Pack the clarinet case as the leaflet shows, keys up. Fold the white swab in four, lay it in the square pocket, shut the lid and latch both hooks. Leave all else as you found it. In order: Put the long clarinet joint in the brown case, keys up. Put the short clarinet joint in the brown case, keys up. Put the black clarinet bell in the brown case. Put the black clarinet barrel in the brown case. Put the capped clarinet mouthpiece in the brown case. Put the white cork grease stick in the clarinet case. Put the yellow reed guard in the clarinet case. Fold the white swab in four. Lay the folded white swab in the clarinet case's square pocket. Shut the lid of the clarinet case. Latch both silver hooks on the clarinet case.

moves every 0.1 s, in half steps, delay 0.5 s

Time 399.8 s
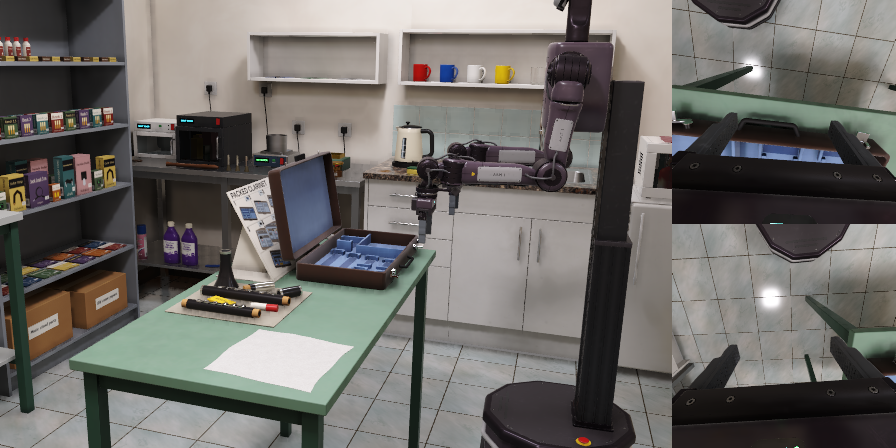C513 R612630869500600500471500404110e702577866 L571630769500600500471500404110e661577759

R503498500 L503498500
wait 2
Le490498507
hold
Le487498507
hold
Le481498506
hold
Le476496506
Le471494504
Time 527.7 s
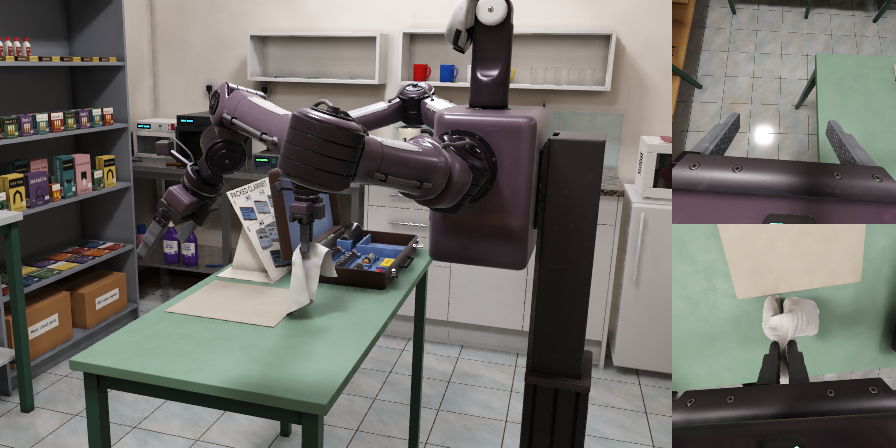C513 R481614672500600500538500593008e550521685 L420577542447582521538500593104e491523462

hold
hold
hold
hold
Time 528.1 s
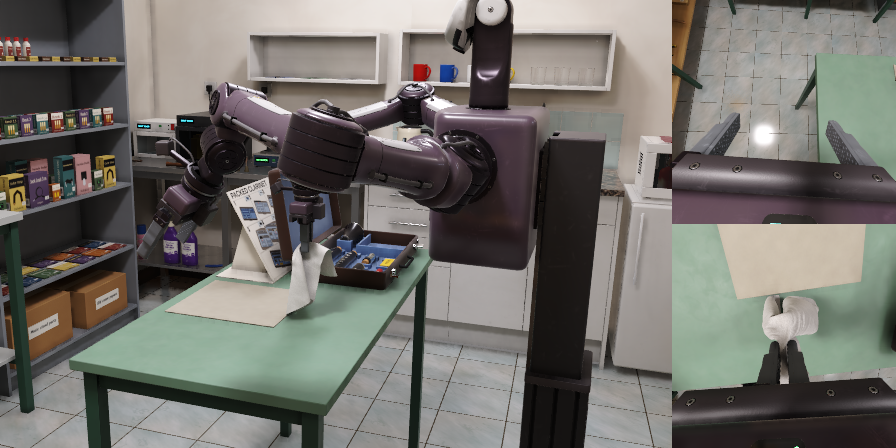C513 R481614672500600500538500593008e550521685 L420577542447582521538500593104e491523462

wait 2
R485482487
R469464472500502500500
R454454461501504501500e453474464
R447454454500504500500e444466451
R437462449500504500500e436474442
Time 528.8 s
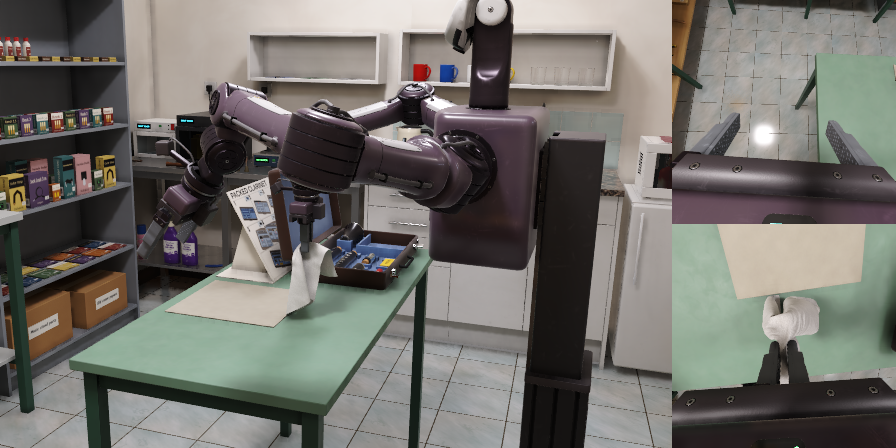C513 R481614672500600500538500593008e550521685 L420577542447582521538500593104e491523462

R430474445
R426486440
R423494440
R423498440
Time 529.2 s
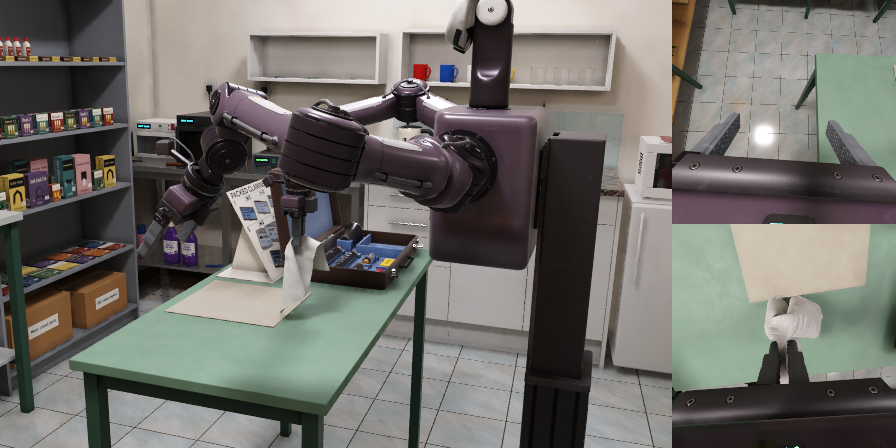C513 R474608667500600500539500592008e544518681 L420576542447582521538500593104e491522462

R425500442
R429502440
R436506439e445538366
R466514436
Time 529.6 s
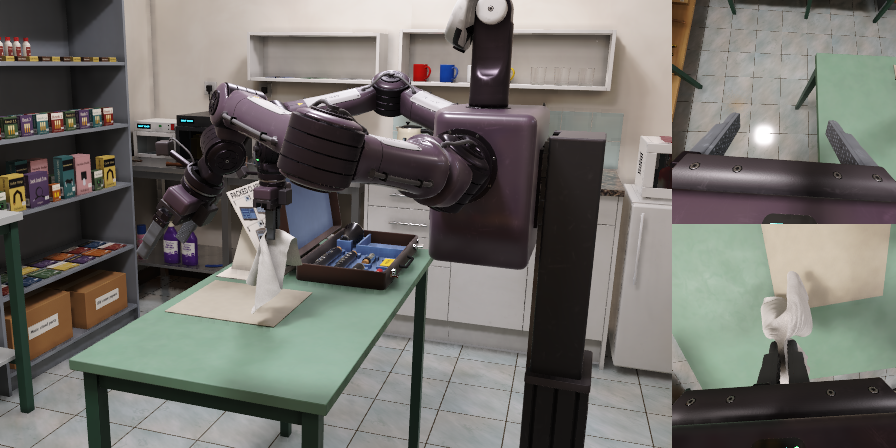C513 R458602655500600500541500591008e530515668 L420577542447582521538500593104e491522462

R501524436
R535538446
R553542457
R562540464
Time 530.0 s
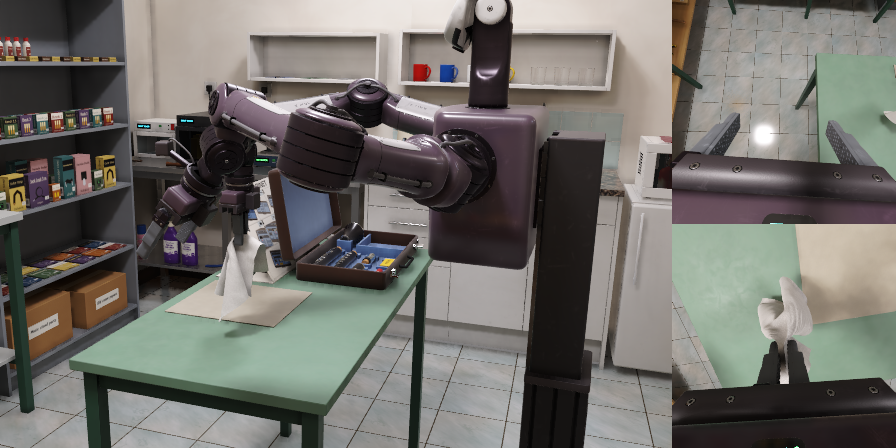C513 R441602641501600500541500591008e515520646 L420577542447582521538500593104e491522462

R564538466
R564536466
R565536470
R565538473
